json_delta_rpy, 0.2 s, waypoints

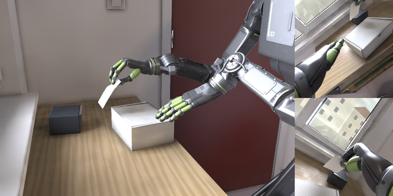R 636 -96 197, 73 20 -65, 64 15 76, 0, tips 15 43 123, 21 54 125, 4 55 125, -12 50 120, -28 51 109. L 405 82 112, 10 -16 -98, -100 -3 -9, 30, tips 56 -104 74, 26 -144 97, 5 -153 102, -18 -145 98, -39 -123 85. Base. Camera 614 893 458, -9 -95 -31, -100 9 -1

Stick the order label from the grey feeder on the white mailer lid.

{"right": {"position": {"x": -43.4, "y": 24.2, "z": -4.1}, "rotation": {"roll": 0.7, "pitch": -0.5, "yaw": 3.7}, "thumb": {"thumb_x": 1.1, "thumb_y": 8.2, "thumb_z": -2.6}, "index": {"index_x": -0.8, "index_y": -7.4, "index_z": -2.6}, "middle": {"middle_x": 0.5, "middle_y": -2.5, "middle_z": -1.3}, "ring": {"ring_x": 0.0, "ring_y": -0.1, "ring_z": -0.1}, "little": {"little_x": 0.1, "little_y": 0.0, "little_z": 0.0}}, "left": {"position": {"x": -0.2, "y": 0.1, "z": 0.1}, "thumb": {"thumb_x": -0.1, "thumb_y": -0.1, "thumb_z": 0.0}, "index": {"index_x": -0.1, "index_y": 0.0, "index_z": 0.0}, "ring": {"ring_x": -0.1, "ring_y": 0.0, "ring_z": 0.1}, "little": {"little_x": 0.2, "little_y": 0.3, "little_z": 0.8}}}
